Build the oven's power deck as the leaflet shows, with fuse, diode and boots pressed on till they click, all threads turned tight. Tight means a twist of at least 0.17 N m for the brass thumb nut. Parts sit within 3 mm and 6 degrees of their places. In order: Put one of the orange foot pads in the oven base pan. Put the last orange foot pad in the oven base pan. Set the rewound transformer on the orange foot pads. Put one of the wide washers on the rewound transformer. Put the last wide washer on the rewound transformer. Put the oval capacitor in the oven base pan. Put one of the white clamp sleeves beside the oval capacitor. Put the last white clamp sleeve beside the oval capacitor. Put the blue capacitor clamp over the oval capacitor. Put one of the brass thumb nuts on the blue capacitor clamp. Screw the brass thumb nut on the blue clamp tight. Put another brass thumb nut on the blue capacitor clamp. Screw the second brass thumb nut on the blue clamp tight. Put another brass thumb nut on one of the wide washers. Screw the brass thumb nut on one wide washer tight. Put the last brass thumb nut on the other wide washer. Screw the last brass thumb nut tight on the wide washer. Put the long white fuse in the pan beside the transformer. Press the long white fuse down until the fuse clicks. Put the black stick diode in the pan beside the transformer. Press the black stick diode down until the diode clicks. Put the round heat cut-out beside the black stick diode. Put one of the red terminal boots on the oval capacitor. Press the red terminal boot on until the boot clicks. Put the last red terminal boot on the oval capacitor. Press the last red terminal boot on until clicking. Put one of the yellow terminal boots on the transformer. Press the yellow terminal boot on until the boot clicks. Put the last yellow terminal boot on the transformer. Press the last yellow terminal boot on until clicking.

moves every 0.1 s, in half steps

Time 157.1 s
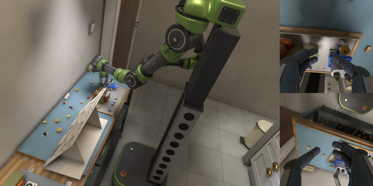C538 R541725575467594509515514402028t500476645i512522646m488522647e646657553 L484740546522597495525500597033t500522644i512471646m488472647e529665476

L472502500506500522500t500503501
L474502518508500530500t500507501
L476500526508500532500
L478500530508500528500t500506501
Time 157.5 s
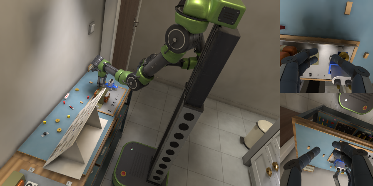C538 R541725575467594509515514402028t500476645i512522646m488522647e646657553 L479741548508600498525500597032t500521643i512471646m488472647e532666475

L478500540506500522500t500510502
L492500546t500513503
L512500548t500515503
L530502528498500490500t500516503
